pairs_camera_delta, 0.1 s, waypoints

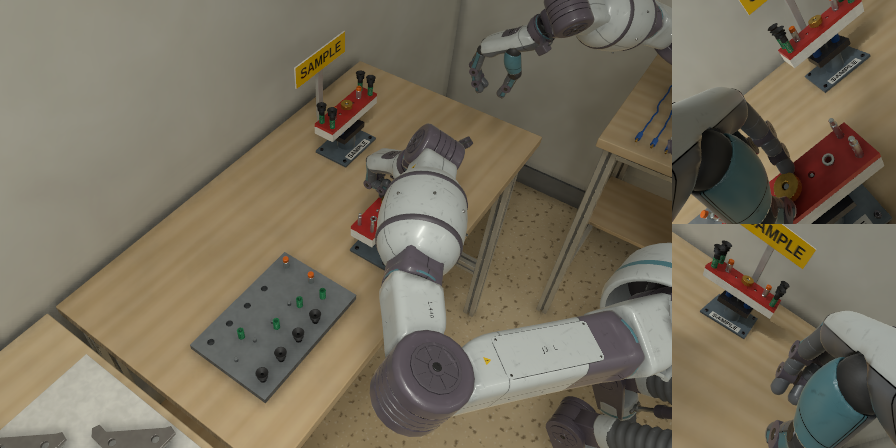R 365 -321 1463, 0 67 75, -80 -44 40, 28, tips 21 34 153, 34 82 155, 9 82 154. L 111 -56 1350, 0 66 75, 69 55 -48, 10, tips 14 -36 153, 29 -78 155, 9 -55 88. Camera 1123, 0 -66 -75

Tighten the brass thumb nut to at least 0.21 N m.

R: position x=+0 y=+0 z=+0 rotation rx=-0.4 ry=-0.8 rz=+0.2 grip=+1 thumb thumb_x=+0 thumb_y=+0 thumb_z=+0 index index_x=+0 index_y=+0 index_z=+0 middle middle_x=+0 middle_y=+0 middle_z=+0 | L: position x=+0 y=+0 z=+0 rotation rx=-0.3 ry=+0.3 rz=-0.2 grip=-10 thumb thumb_x=-3 thumb_y=-18 thumb_z=-2 index index_x=+5 index_y=+16 index_z=-4 middle middle_x=+0 middle_y=+0 middle_z=-1
